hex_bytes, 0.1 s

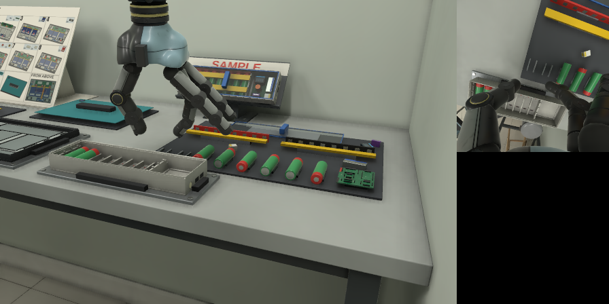R -121 197 680, 1 99 12, 99 0 -12, 49, tips 0 -37 176, 30 125 157, 0 35 178, -30 125 157. Base. Camera 269, 1 34 94, 100 -2 0

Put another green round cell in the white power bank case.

7FE85A80683B8436A2ADC800800800800800800800800800800800800800800800
